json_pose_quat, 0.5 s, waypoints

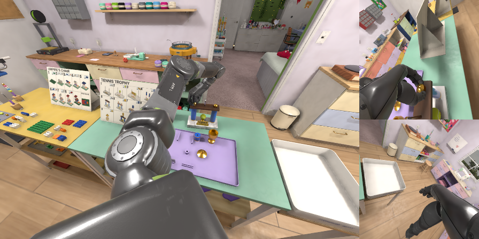R 457 -209 381, 0 0 -100, 100 0 0, 96, tips 15 -12 123, 21 106 124, 4 106 125, -13 107 122, -28 104 102. L 378 626 166, 0 0 -100, 100 -9 0, 18, tips 16 -30 125, 24 -63 126, 6 -63 126, -10 -40 65, -22 -39 59. Base. Head 66 42. Camera 33 78 616, 29 67 -68, 91 -41 -1
{"right": {"position": [0.457, -0.209, 0.381], "rotation": [0.000, -0.707, -0.707, 0.001], "gripper": 0.096, "thumb": [0.015, -0.012, 0.123], "index": [0.021, 0.106, 0.124], "middle": [0.004, 0.106, 0.125], "ring": [-0.013, 0.107, 0.122], "little": [-0.028, 0.104, 0.102]}, "left": {"position": [0.378, 0.626, 0.166], "rotation": [0.001, -0.738, -0.675, -0.001], "gripper": 0.018, "thumb": [0.016, -0.030, 0.125], "index": [0.024, -0.063, 0.126], "middle": [0.006, -0.063, 0.126], "ring": [-0.010, -0.040, 0.065], "little": [-0.022, -0.039, 0.059]}, "base": [0.000, 0.000, 0.000], "head": [1.147, 0.738]}

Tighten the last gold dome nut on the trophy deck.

{"right": {"position": [0.458, -0.209, 0.380], "rotation": [0.001, -0.707, -0.707, 0.001]}, "left": {"position": [0.377, 0.626, 0.167], "rotation": [-0.003, -0.979, -0.203, 0.000], "gripper": 0.001, "thumb": [0.018, -0.058, 0.113], "index": [0.022, -0.050, 0.121], "middle": [0.005, -0.050, 0.119], "ring": [-0.010, -0.040, 0.060], "little": [-0.020, -0.040, 0.054]}}
